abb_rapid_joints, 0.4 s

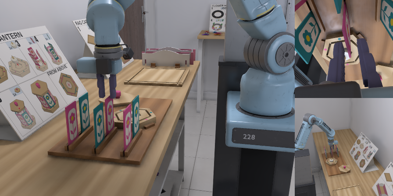R joints 56 27 -3 112 -11 47 -73, 302 -395 131, 0 -1 -100, 1 -100 1, 18. Torso joints 488. Camera 968 -120 356, -91 -25 -32, -25 97 -3
MoveAbsJ [56.3,27.3,-2.7,111.8,-10.9,47.1,-72.7], vmax, fine, tool0;
g_MoveTo 17.6;
Set_torso [488.3];

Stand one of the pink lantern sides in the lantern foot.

MoveAbsJ [57.0,31.6,-2.4,112.3,-9.0,41.1,-71.5], vmax, fine, tool0;
